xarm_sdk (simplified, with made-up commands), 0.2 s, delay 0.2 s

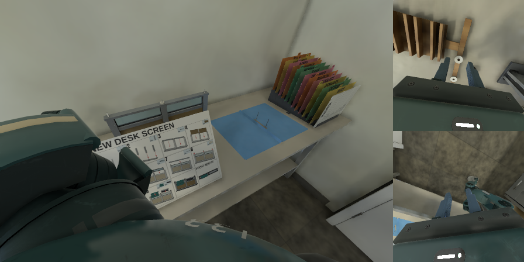R 276 -371 290, 0 0 -100, -96 -28 0, 34. L 67 723 45, 0 0 -100, 93 -37 0, 40. Base. Head 41 42. Camera 92 55 571, 56 49 -67, 66 -76 0
right.set_servo_cartesian([276.1, -371.1, 290.3, 179.8, -0.2, -73.9])
right.set_gripper_position(264)
left.set_servo_cartesian([67.4, 722.7, 45.3, 179.9, -0.2, 68.2])
left.set_gripper_position(309)
base.move(0.0, 0.0, 0.0)
head.move(40.9, 42.0)

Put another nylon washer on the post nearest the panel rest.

left.set_servo_cartesian([68.0, 721.5, 25.1, 180.3, -0.4, 68.2])
base.move(0.1, 0.0, 0.0)
